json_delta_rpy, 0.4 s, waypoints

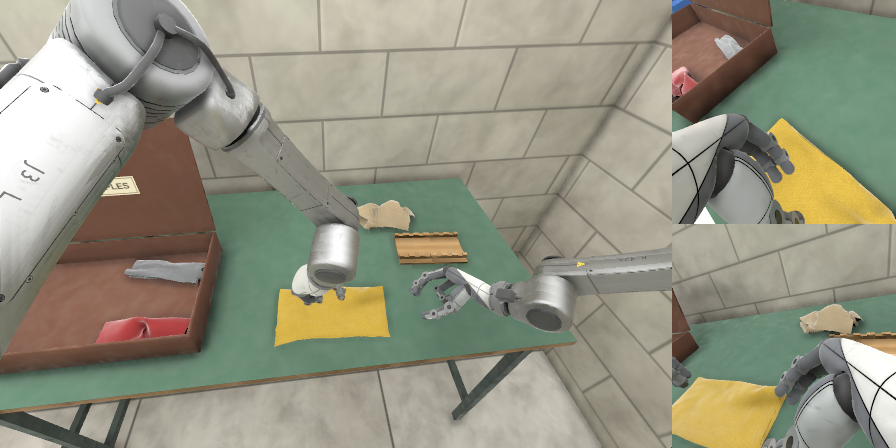R 472 -247 924, -3 76 -65, 100 1 -3, 45, tips 14 20 134, 25 81 136, 7 81 135, -11 43 71. L 512 -41 933, 8 -40 -91, -40 -85 34, 39, tips 14 -23 134, 26 -78 136, 7 -79 136, -11 -44 71. Base. Camera 134 -12 1509, 72 -9 -69, -12 -99 0

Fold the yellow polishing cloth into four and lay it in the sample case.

{"right": {"position": {"x": 5.8, "y": -12.3, "z": 3.6}, "rotation": {"roll": 5.8, "pitch": -0.3, "yaw": -0.1}, "grip": 0.44, "thumb": {"thumb_x": 0.4, "thumb_y": 0.0, "thumb_z": 0.0}, "index": {"index_x": -0.1, "index_y": 0.0, "index_z": 0.2}, "middle": {"middle_x": 0.4, "middle_y": 0.7, "middle_z": 0.2}, "ring": {"ring_x": 0.0, "ring_y": 0.0, "ring_z": 0.1}}, "left": {"position": {"x": 17.5, "y": -42.4, "z": -14.4}, "rotation": {"roll": 6.3, "pitch": -5.5, "yaw": -23.8}, "grip": 0.37, "thumb": {"thumb_x": 0.3, "thumb_y": 0.2, "thumb_z": 0.0}, "index": {"index_x": 0.0, "index_y": -0.1, "index_z": 0.0}, "ring": {"ring_x": 0.0, "ring_y": -0.1, "ring_z": 0.0}}}
